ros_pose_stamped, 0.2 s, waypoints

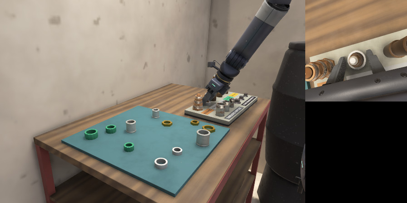R 547 -245 859, 50 -3 -87, -6 -100 0, 48. Base. Camera 204 628 1168, 55 -77 -32, -81 -59 0
pose: {position: {x: 0.5465, y: -0.2452, z: 0.8594}, orientation: {x: 0.965, y: -0.027, z: 0.259, w: 0.007}}
gripper: {position: 0.0481}
base: {forward: 0.0000, left: 0.0000, turn_left: 0.000}

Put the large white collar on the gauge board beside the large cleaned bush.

pose: {position: {x: 0.5463, y: -0.2457, z: 0.8617}, orientation: {x: 0.965, y: -0.026, z: 0.259, w: 0.007}}
base: {forward: 0.0000, left: -0.0001, turn_left: 0.000}
